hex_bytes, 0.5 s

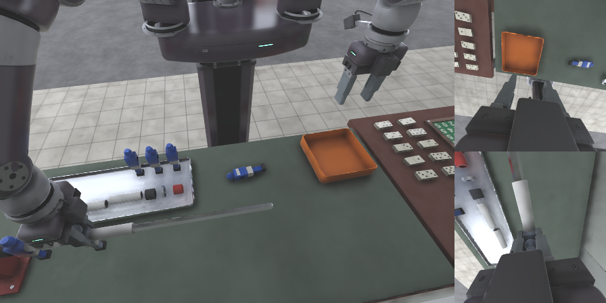R -301 449 153, -1 100 -1, 16 -1 -99, 24. L 294 336 435, 0 100 -1, -99 0 -16, 56. Base. Camera 1390, -1 78 63, 100 2 0

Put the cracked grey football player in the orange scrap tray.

CF18067FC800800800CED7FF7FC801800800800677800800800
